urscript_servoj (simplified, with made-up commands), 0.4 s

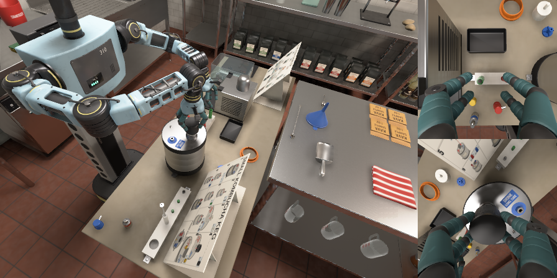R joints 92 5 -83 67 89 -97 -159, 514 22 1063, 0 0 -100, -75 -66 0, 39, tips 19 -27 130, 19 28 130, -19 29 131, -19 -28 130. L joints 21 59 -24 119 -128 87 -54, 476 301 953, 34 0 -94, -1 -100 0, 50, tips 19 33 131, 19 -32 131, -19 -32 131, -19 32 131. Torso joints 745. Base. Camera 780 -489 1682, -22 59 -78, 90 42 7
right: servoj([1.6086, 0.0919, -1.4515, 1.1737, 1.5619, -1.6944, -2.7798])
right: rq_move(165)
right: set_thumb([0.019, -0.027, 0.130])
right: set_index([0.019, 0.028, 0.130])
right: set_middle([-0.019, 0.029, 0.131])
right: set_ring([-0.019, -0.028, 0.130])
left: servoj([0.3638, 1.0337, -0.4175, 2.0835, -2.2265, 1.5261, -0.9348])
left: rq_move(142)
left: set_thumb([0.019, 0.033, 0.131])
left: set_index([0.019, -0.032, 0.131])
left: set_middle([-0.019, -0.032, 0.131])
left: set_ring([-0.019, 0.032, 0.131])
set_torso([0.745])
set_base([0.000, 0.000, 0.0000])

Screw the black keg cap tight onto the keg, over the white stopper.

right: servoj([1.5880, 0.0971, -1.4608, 1.1850, 1.5480, -1.6767, -2.7758])
right: rq_move(199)
right: set_thumb([0.018, -0.007, 0.124])
right: set_index([0.020, -0.005, 0.117])
right: set_middle([-0.018, -0.005, 0.117])
right: set_ring([-0.018, 0.004, 0.117])
left: set_index([0.019, -0.033, 0.131])
left: set_middle([-0.019, -0.033, 0.131])
left: set_ring([-0.019, 0.033, 0.131])
